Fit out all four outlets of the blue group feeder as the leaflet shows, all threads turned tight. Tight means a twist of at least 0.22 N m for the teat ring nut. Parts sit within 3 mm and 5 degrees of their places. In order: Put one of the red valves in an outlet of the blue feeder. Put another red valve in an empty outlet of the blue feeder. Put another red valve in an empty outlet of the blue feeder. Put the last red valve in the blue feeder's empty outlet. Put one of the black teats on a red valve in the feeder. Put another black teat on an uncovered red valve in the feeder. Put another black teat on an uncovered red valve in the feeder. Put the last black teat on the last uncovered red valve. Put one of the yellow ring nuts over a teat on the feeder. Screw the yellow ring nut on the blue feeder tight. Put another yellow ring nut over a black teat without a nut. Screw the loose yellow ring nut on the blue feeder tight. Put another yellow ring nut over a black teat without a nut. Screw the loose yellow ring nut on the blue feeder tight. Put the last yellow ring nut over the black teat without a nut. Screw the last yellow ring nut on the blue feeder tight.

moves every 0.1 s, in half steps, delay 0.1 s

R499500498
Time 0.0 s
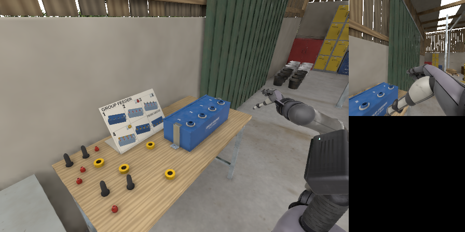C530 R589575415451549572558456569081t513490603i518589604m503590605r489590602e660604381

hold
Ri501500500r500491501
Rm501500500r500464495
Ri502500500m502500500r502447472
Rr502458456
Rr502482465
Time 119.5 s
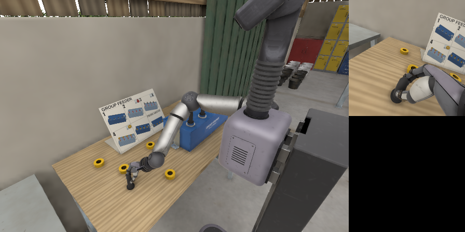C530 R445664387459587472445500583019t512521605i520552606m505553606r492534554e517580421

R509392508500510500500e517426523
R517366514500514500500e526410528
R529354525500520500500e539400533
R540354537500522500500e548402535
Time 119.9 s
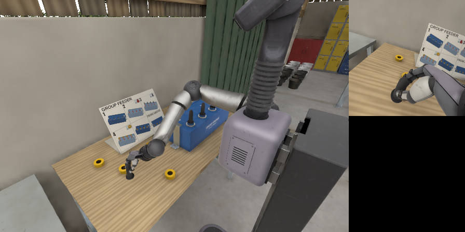C530 R446648388457587474449501586018t512521605i520552606m505552605r492534553e520569424

R552364551500524500500e561408540
R562372563500526500500e572414544
R573382572502528499500e583420545
R579390580502530499500e592432545
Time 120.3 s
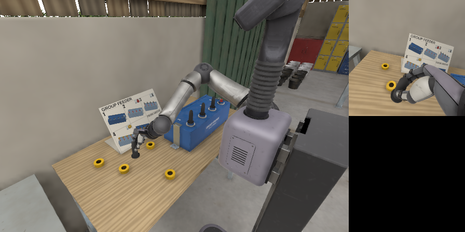C530 R456621399453587482464500593018t512521605i520552606m505552605r492534553e530552431

R586402584500532500500
R590412589500532500500
R593422596500532500500
R596428599500532497500
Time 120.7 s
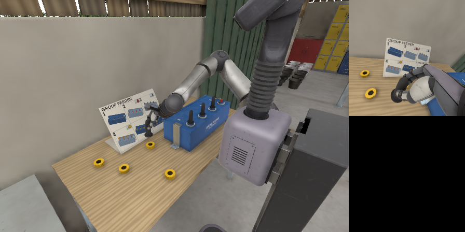C530 R471604414451586491482500598018t512521605i520551606m505552605r492534553e547541439

R599436602499534498500
R601444603499534498500
R601452605502534499500e622514532
R603458607502532499500
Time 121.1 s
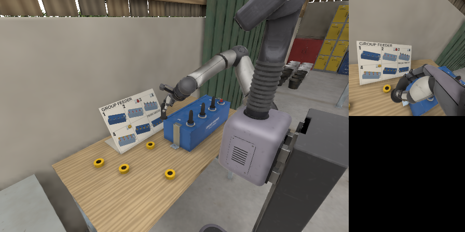C530 R488592433450587500502501600018t512521605i520551606m505552605r492534553e569537446

R604464609502534499500
R604468609500534500500
R605474607499534498500
R605478610500534497500
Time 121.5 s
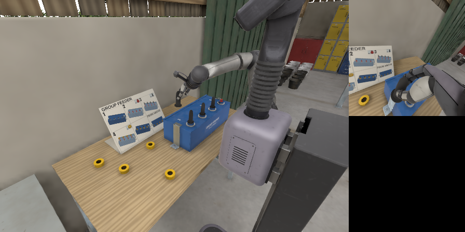C530 R507586452451586511522501598018t512521605i520551606m505552605r492534553e591543450

R605482610500534497500
R605488610502534499500t502504499r500500499
R606494612502534499500
R605498613502534499500
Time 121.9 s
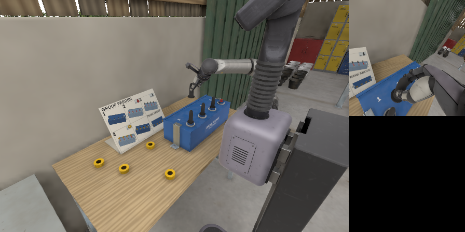C530 R526583472454587520541501591018t512521605i520551606m505552605r492534553e609554450

R605502613502534499500
R605506613500536500500
R606512612502536499500
R606518612502536499500
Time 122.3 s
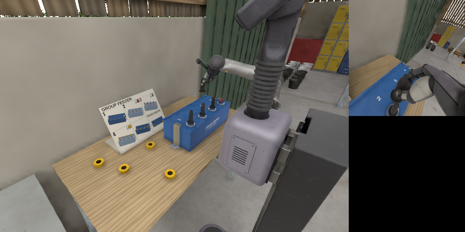C530 R545583493459587529559501581018t512521605i520551606m505552605r492534553e619567448

R605526610502536499500
R602532610500536497500
R602540610500538497500
R600546607502538499500
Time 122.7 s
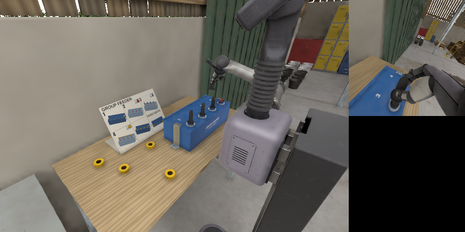C530 R564588513467587536575501566018t512521605i520551606m505552605r492534553e623576447

R595558601502536499500
R587566592502536499500
R574570576502534499500
R558572561503530497500
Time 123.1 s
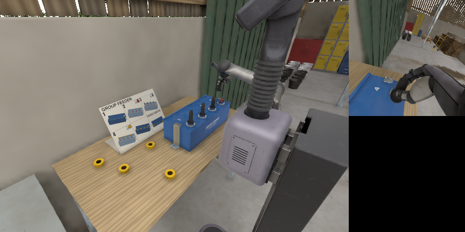C530 R581598530475587542587501548018t512521605i520551606m505552605r492534553e623577447

R541572541503524497500
R526568528502520499500
R516556515502514499500
R508544506502510499500
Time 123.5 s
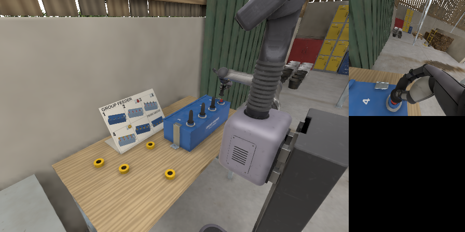C530 R588611538482587546594500535018t512521605i520551606m505552605r492534553e620575449

R503526500500506500500
hold
hold
hold
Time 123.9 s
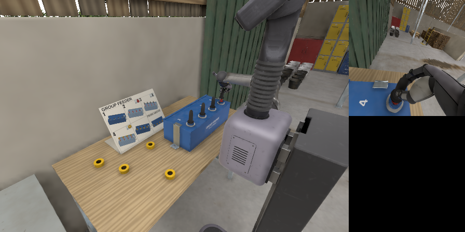C530 R589616539484587547595500532018t512521605i520551606m505552605r492534553e618574450

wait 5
R497498497
hold
hold
hold
R499504496502500499500
R500510494
R500516494502502499500
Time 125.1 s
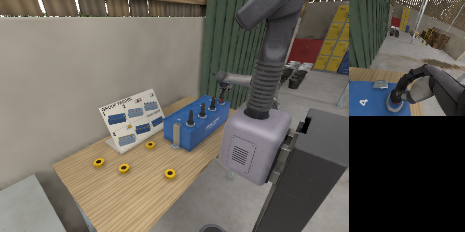C530 R588617539484587547595500532018t512521605i520551606m505552605r492534553e618574450

R499520496
R497520497
R499520498
R499518498
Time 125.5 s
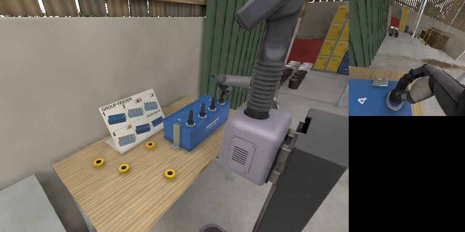C530 R589620538485587547595499531018t512521605i520551606m505552605r492534553e618574450

R500514497
R500508497
hold
hold
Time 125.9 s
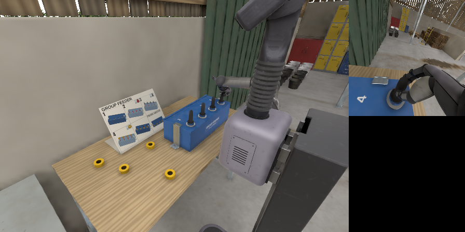C530 R589623538485587548595499531018t513522605i520551606m505552605r492534553e618574450

Rt500503500i499497499
R499498498t500501500i500499500
R499496498t500499500i500501500m500501500
R499492498t500498500i500502500m500503500
R499468498t500497500i500504500m500504500
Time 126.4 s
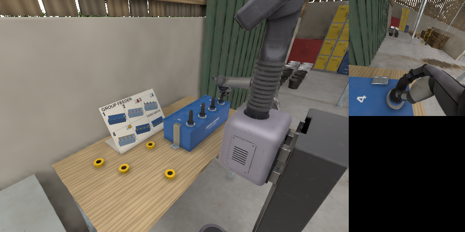C530 R589623538485587547595499531019t513521605i521552606m505552605r492534553e618574450

R493440495500496500500t500496500i500505500m500505500
R472420479500484500500t500489499i500515499m500512500r500500501
R443418462499470498500t500483499i499520499m500519500r500500502
R412436444497462497500t501480500i499524499m500523500r500500502
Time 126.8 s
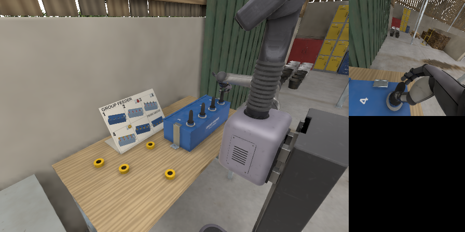C530 R587614537483587547594500534032t512515605i521560606m505560605r492534553e619574449

R390460431496460498500t500482500m500520500r500500502
R378482423496462498500t500490500
R374492418496464498500i500505500
R374498418497464497500
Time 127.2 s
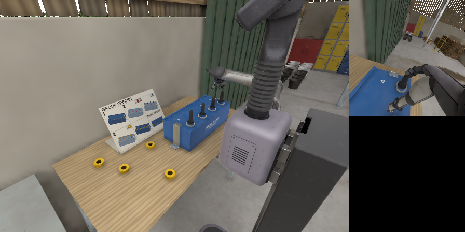C530 R569606526474588540583499555078t512493604i520583605m505585605r492534555e620574448

R374504418497466497500e465466517
R373508420497466500500e456464519
R373514420497466500500e446456520
R373516420497466500500e435450519
